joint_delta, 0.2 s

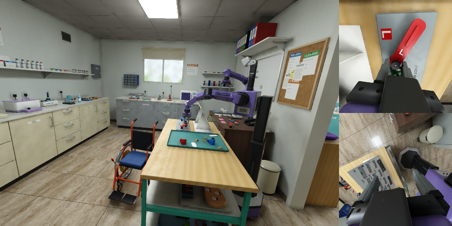R joints 155 52 64 112 90 128 -100, 361 -200 461, 0 0 -100, -94 -35 0, 94. L joints 102 35 47 72 -47 -71 159, 595 283 68, 0 0 -100, 93 37 0, 34. Torso joints 824. Base. Camera -232 1651 523, 61 -76 -22, -78 -63 5

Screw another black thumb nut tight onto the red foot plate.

L489508520500487489377466
